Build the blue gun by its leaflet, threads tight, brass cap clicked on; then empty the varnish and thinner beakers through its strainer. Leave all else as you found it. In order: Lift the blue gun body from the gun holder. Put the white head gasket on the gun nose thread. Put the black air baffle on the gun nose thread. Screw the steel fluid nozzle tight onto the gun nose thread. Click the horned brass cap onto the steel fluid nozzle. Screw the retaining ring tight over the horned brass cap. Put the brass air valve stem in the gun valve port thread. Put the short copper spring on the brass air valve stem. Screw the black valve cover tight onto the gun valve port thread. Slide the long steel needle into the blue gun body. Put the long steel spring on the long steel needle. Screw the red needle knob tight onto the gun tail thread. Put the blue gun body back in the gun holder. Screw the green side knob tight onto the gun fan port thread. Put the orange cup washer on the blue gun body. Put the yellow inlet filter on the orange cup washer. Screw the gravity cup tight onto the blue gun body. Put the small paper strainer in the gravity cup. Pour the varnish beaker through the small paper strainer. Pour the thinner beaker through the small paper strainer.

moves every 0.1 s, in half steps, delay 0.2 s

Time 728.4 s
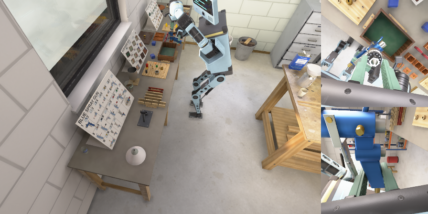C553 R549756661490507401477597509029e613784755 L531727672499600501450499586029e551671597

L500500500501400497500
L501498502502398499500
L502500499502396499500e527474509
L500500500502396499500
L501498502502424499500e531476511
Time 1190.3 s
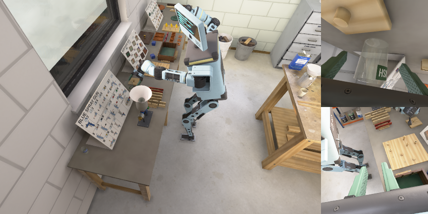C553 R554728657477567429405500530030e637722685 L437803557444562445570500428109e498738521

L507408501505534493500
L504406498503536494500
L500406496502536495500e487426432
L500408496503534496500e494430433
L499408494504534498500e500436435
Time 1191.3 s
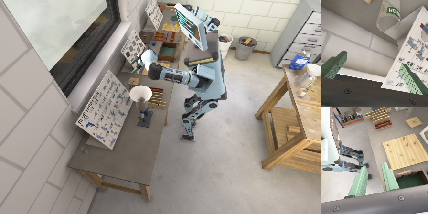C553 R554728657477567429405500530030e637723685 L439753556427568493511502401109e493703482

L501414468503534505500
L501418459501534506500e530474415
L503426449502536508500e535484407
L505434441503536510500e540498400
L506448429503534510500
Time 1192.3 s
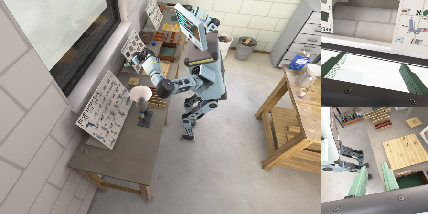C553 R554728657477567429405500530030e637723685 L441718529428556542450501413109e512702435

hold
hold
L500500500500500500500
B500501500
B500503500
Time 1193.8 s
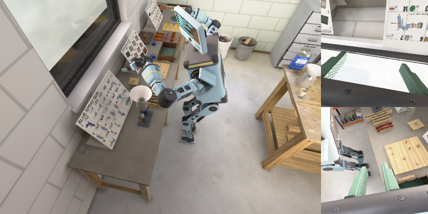C553 R554729646477567429405500531030e637723672 L440717515430555546444500417109e511703421

B498526496
B498528496
B498530495
B498532495
B498533495
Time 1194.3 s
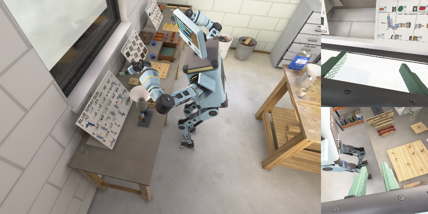C553 R553728631475567430406500533030e637723657 L437717503431555548443500418109e507703408

B498533495
B498535495
B498536494
B498537494
B498538494
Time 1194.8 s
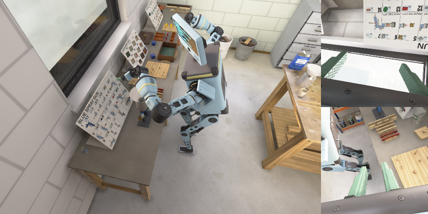C553 R552729614474567430406500535030e636723637 L433717487432555549441500419109e502703391

B498539494
B498539494
B498539494
B498540494
B498540494
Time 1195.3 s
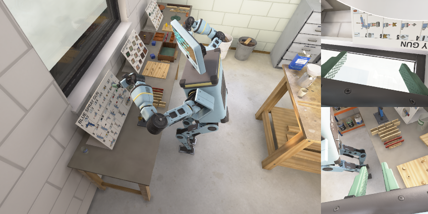C553 R551728596473567431407500537030e635723615 L429717472433555550440500420109e495703372

B498541494
B497541494
B497540493
B498540493
B498539494
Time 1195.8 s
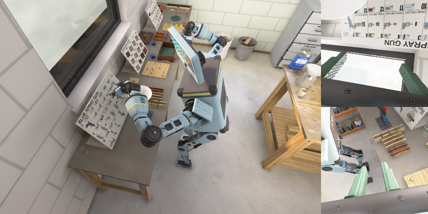C553 R549728575471567431408500539030e634723593 L424718454434555552438500422109e488703353

B498538495
B498538494
B498537494
B498536494
B498534495
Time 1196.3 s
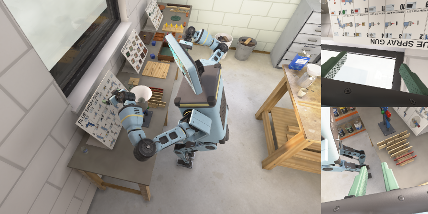C553 R547728555469567432409500541030e632723571 L419717437436555554436500423109e480703335

B498533495
B498532495
B498531495
B498529496
B498527496
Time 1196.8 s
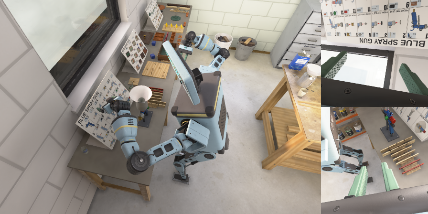C553 R544728538468567433410500543030e629723552 L414717422437555555434500424109e473703319

B499526496
B499524496
B499522497
B499520497
B499517497
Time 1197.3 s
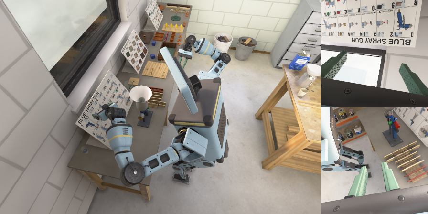C553 R542728523467567433410500544030e627723538 L410718410438555556433500426109e468703308

B499515497
B499514498
B499512498
B499509499
B500506499
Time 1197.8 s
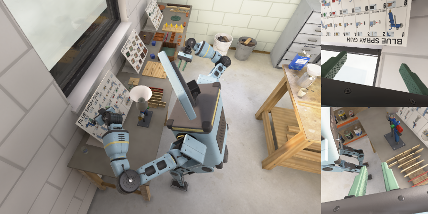C553 R540728516466567434411500545030e626723530 L408717404438555556433500426109e465703301

B500504499
hold
hold
hold
hold
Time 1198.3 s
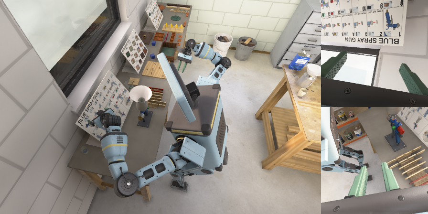C553 R540728514466567434411500545030e626723528 L407717402438555557432500426109e464703299

hold
hold
L478512480500500500494
L456526460
L445552450500500500494
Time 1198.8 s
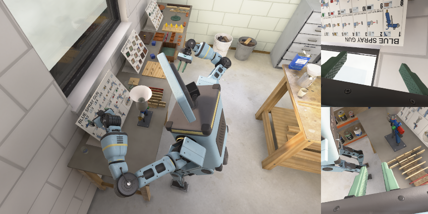C553 R540728514466567434411500545030e626723528 L407718402438555557432500427109e464704298

L446572452
L450586456500500500494
L455592460e507532483
L458598463500498500494
L462598466
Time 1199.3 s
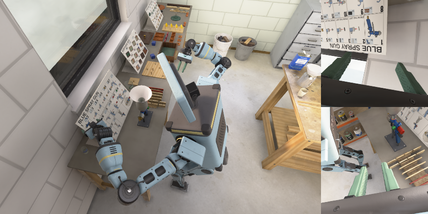C553 R540728514466567434411500545030e626723528 L392738389439555557432500427092e466714292

L465602468501500502494
L466600470501500502500
L466602473500498500494
L466600475
L467602476500500500494
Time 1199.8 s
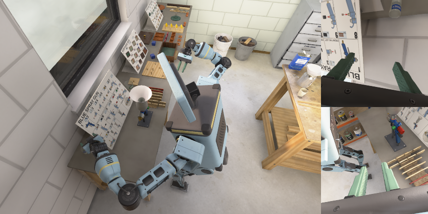C553 R540728514466567434411500545030e626723528 L383762381438554557433500426075e466724291

L466600477e484526522
L465596484499500503494e480526531
L465590489499498503500
L470574500500498500497
L475554508e475506542
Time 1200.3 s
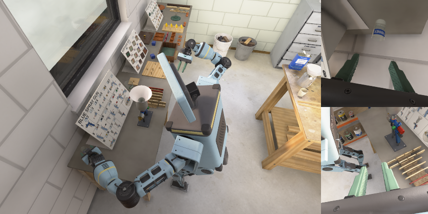C553 R540728514466567434411499545030e626723528 L374790376438554556433500426062e462732298

L480534513e477496539
L485522510e484498531
L491512505e491500518
Le498500505
hold
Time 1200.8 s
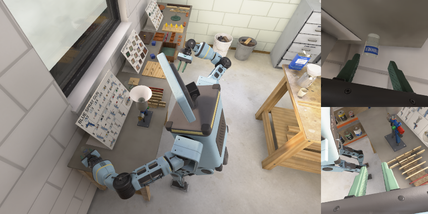C553 R540728514466567434411500545030e626723528 L369802378438554556433500426059e457732307

L500498500
L499504503
L495516512
L491528523
L488532529
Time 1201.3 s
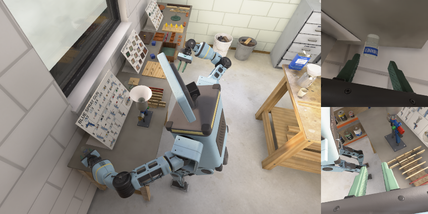C553 R540728514466567434411500545030e626723528 L368802378438554556433500426059e456734308

L481530528
L477528525e481506555
L473522525e485508557
L474520520498500501500e487506557
L478510518e489504548
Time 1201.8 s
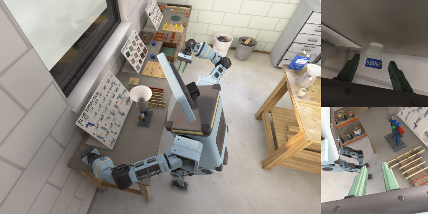C553 R540729514466567434411500545030e626723528 L364811386438555556433500426059e451737322

L489508510e496506527
Le499502507
L499500498
hold
L498498501501500502494
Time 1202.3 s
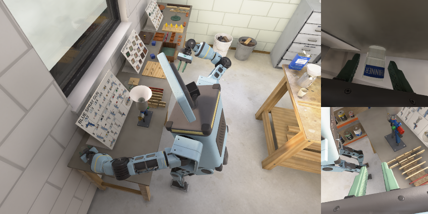C553 R540729514466567434411500545030e626723528 L361814389438555556433500426059e450737329

hold
L500502500500500500494
L500502500500500500494
L500500500
L501500497500500500494
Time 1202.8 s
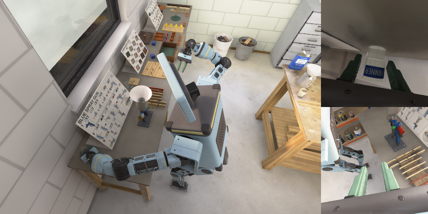C553 R540728514466567434411500545030e626723528 L361814389438554556433500426047e450738328

hold
L500500500500500500494
hold
hold
L500498500
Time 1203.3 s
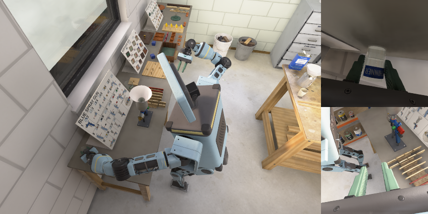C553 R540728514466567434411500545030e626723528 L361814389438554556433500426040e450738328

L500484500500500500494
L500470500
L500464500
L502464499
L508458498499498498500
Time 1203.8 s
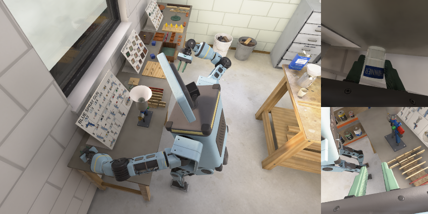C553 R540728514466567434411500545030e626723528 L361808389437554556433500426039e450734326

L517454493
L535456489501498497500
L552458482
L564462476500498500500
L574466473500498500500e549528407
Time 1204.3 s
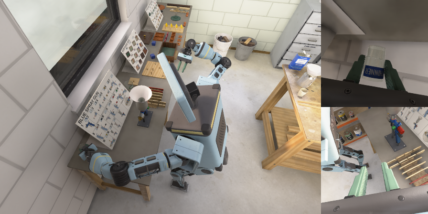C553 R540729514466567434411500545030e626723528 L366798387437555555434500425039e454729312

L579472470502498499500e550522418
L581478469502498499500
L577484471500496500500
L572492474
L560496480
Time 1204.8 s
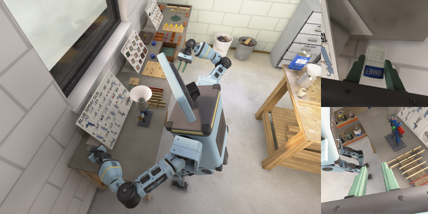C553 R540728514466567434411500545030e626723528 L386789379435555553436500423039e468734290

L542500485
L523502492500500500500
hold
hold
hold
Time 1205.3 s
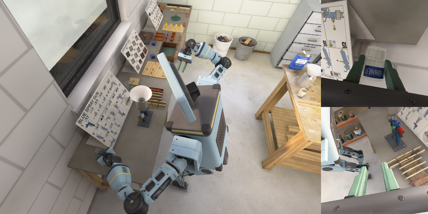C553 R540728514466567434411500545030e626723528 L398787374434554552437500422039e474734283

B499498501
B498494503
B495489505
B493483507
L503498501500498500500 B490477510
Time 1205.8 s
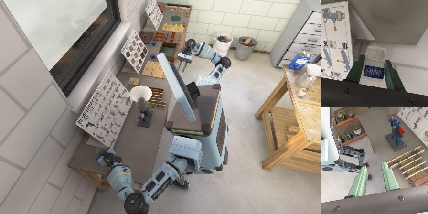C553 R540728515467567434411500545030e627723530 L399788374434554552438500422039e476734285

B489473512
B487470513
B486467515
B486465516
B486464516
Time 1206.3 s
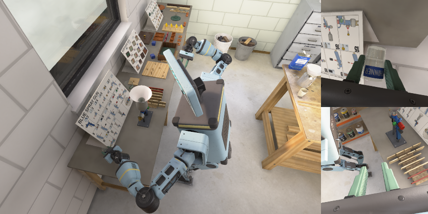C553 R546728525469567432409500541030e632723545 L411787379432554549442500419039e493734293

B485464516
B485465515
B486468515
B488471513
B489474512
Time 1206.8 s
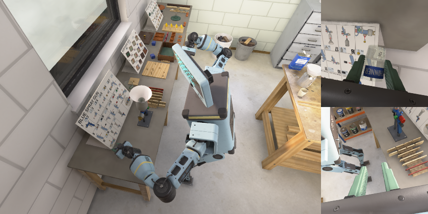C553 R553729539473567430406500535030e637723564 L426787385429554545447500415039e513734304

B491478510
B493484507
B496489505
hold
hold
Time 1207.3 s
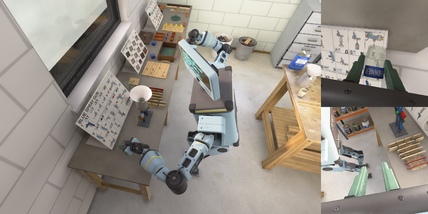C553 R556729548476567429405500532030e639723575 L436787389427554542450500413039e524734311

hold
hold
hold
hold
hold
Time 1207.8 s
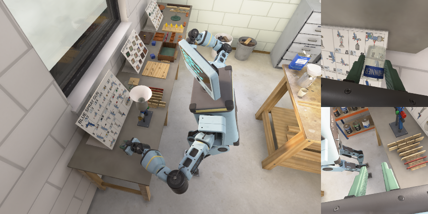C553 R556728548476567429405500532030e639723575 L436787389427554542450500413039e524734311

hold
L506472511
L512440523
L515418533
L517414536
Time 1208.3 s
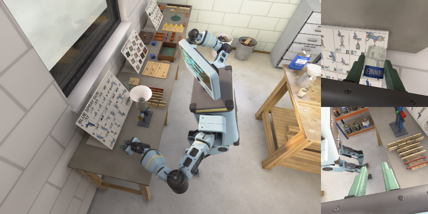C553 R556728548476567429405500532030e639723575 L437783391427554542450500413039e524732310

L518410538
L518408538
L518408538
L519408540
L519410542e478464518
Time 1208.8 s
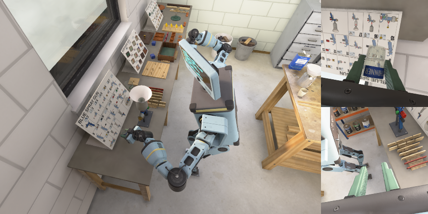C553 R556728548476567429405500532030e639723575 L441759400427554541451499413039e521725312

L519412542502502499500e475460526
L520412544e475462526
L522412547e472460533
L521418550e468460539
L523418553e468454542
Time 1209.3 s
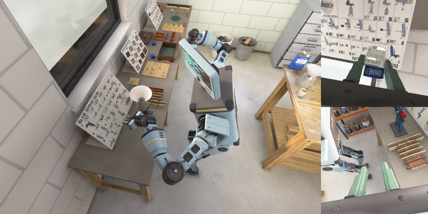C553 R556728548476567429405500532030e639723575 L446735412427554542450500413039e515715319

L525430552e473458543
L524444551e476460544
L519468540
L512484528
L505496513
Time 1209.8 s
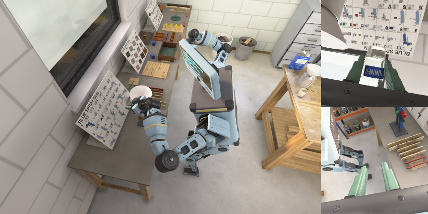C553 R556729548476567429405500532030e639723575 L453716425427554542450500413039e508704330

hold
hold
hold
hold
hold
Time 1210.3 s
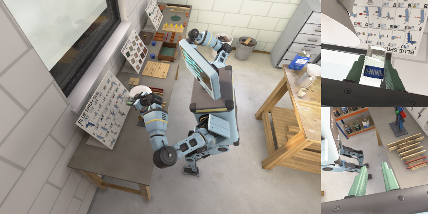C553 R556728548476567429405500532030e639723575 L454715428427554542450500413039e507704331

hold
L507496510488500506500
L514492518475500513500
L515488519473500517500
L511488517473500517500
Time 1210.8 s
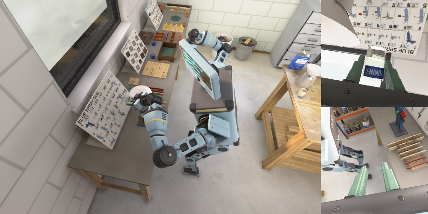C553 R556728548476567430405500532030e639723575 L455715429426554539450493414039e506701334

L509490513472500515500
L508492511472500515500
L506496512473498517500
L506498512473498517500
L506498512473500517500
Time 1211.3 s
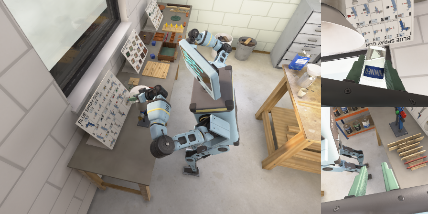C553 R556728548476567429405500532030e639723575 L457712433417550523454461420039e503694344

L507498510472500515500
L506500508472500515500
L505498509473500517500e501474533
L505498509473500517500
L505494509473500517500
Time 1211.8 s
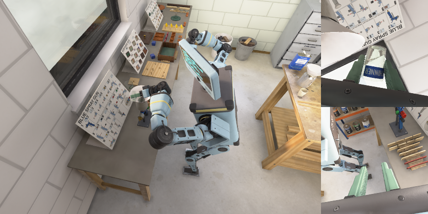C553 R556728548476567429405500532030e639723575 L459712436410542513461437433039e502688353

L504490507472500515500
L503484505472498515500
L503486501479498511500
L502490499487500509500
L500492500490500507500
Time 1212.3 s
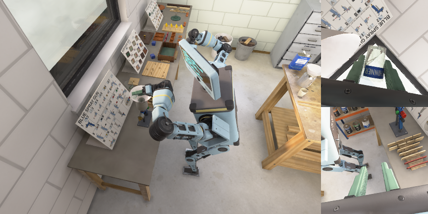C553 R556728548476567429405500532030e639723575 L460709438405530503472417452039e503682361

L500494500489500506500
L500494500489500506500
L500494500491500505500
L501494502491500505500
L501494502491500505500
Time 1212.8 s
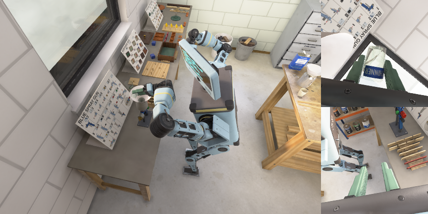C553 R556729548476567429405500532030e639723575 L460707438403525500477411461039e504680362

L501494502491500505500
L501494502489500506500
L501492502490500507500
L500492500490500507500
L500494500489500506500
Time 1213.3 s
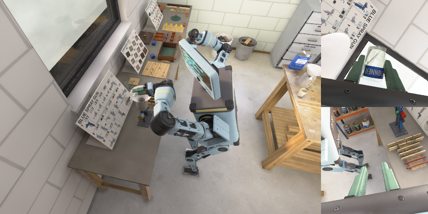C553 R556728548476567429405500532030e639723575 L460706438402520498482407469039e505678365

L501494502489500506500
L502494504489500506500
L502494504489500506500
L501494502489500506500
L501492502488500506500
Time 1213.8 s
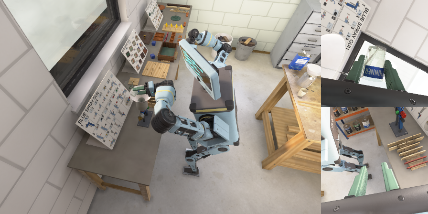C553 R556728548476567429405500532030e639723575 L460704439401514497487403478039e506676367

L503492501487500509500
L504492503487500509500
L502494504486500507500
L502494504486500507500
L502494504486500507500
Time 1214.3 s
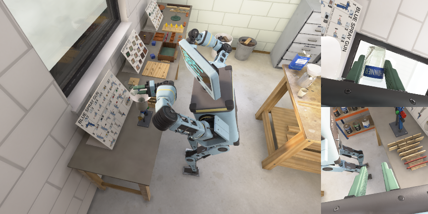C553 R556728548476567429405500532030e639723575 L461702439400506495495401490039e507674369

L502494504486500507500
L502490504485500510500
L502488504481500512500
L503488505479498511500
L504488507477498512500
